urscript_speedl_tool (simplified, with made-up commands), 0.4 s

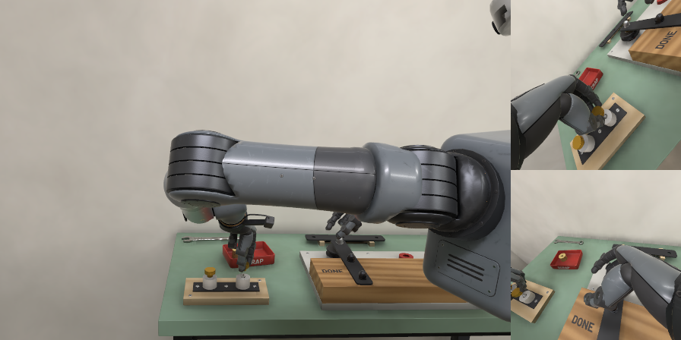R 228 428 1086, -65 73 -20, -14 13 98, 27, tips 17 17 123, 26 76 125, 6 44 75, -13 40 67. L -6 485 996, -1 100 2, -20 1 -98, 16, tips 17 -31 123, 25 -64 124, 6 -63 124, -14 -43 56. Base. Camera 571, 1 25 97, 100 -5 0

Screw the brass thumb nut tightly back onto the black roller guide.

right: speedl(in_tool([0.000, 0.000, 0.000, 0.00, 0.00, 0.00]), a=5)
right: rq_move(183)
right: set_thumb([0.000, 0.000, 0.000])
right: set_index([0.000, 0.000, 0.000])
right: set_middle([0.000, 0.000, 0.000])
right: set_ring([0.000, 0.000, 0.000])
left: speedl(in_tool([-0.001, 0.000, 0.027, 0.00, 0.00, 0.01]), a=5)
left: rq_move(252)
left: set_thumb([0.000, 0.000, 0.000])
left: set_index([0.000, 0.000, 0.000])
left: set_middle([0.000, 0.000, 0.000])
left: set_ring([0.000, 0.000, 0.000])
set_base([0.000, 0.000, 0.000])
